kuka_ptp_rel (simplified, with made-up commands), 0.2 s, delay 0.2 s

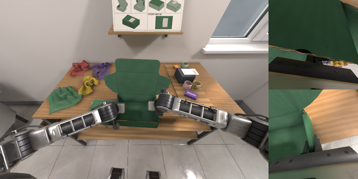R joints 46 34 -77 109 30 -82 -108, 427 -102 27, 39 0 -92, 1 -100 0, 9. L joints 25 35 -62 117 0 -81 71, 433 134 39, 65 5 -75, -8 100 0, 2. Torso joints 435. Base. Head 4 47. Camera 117 5 528, 68 5 -73, 7 -100 0

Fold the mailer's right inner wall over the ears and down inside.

R: PTP_REL {A1 0.11, A2 0.16, A3 0.07, A4 0.36, A5 0.17, A6 -0.12, A7 -0.11}
R: GRIP(5.5)
L: PTP_REL {A1 2.66, A2 -0.46, A3 0.98, A4 1.26, A5 5.11, A6 -1.19, A7 -3.90}
L: GRIP(20.3)
